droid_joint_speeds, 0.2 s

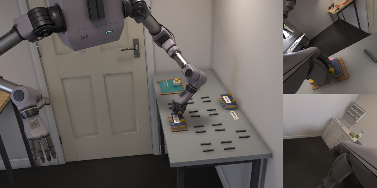R joints -49 58 135 5 -47 54, 304 -370 1028, 0 0 -100, 100 0 0, 96, tips 15 -12 123, 26 105 124, 5 106 125, -16 106 122, -40 102 103. L joints -30 42 101 76 -78 -110, 167 387 849, 0 -1 -100, 29 96 -1, 15, tips 16 -31 124, 22 -63 125, 5 -60 125, -11 -40 64, -27 -38 58. Torso joints 707. Base. Camera 1332 -520 1709, -78 45 -45, 53 84 -8

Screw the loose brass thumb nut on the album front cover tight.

[-0.01, 0.01, 0.00, -0.01, 0.00, 0.01, 0.00, 0.000, 0.000, 0.000, 0.000, 0.000, 0.000, 0.000, 0.000, 0.000, 0.000, 0.000, 0.000, 0.000, 0.000, 0.000, 0.26, -0.28, -0.04, -0.49, -0.75, -0.62, 1.00, 0.002, -0.020, -0.014, 0.000, 0.019, -0.008, 0.000, 0.017, -0.006, 0.000, 0.000, -0.009, 0.000, 0.000, -0.007, 0.000, 0.000, 0.000, 0.00]
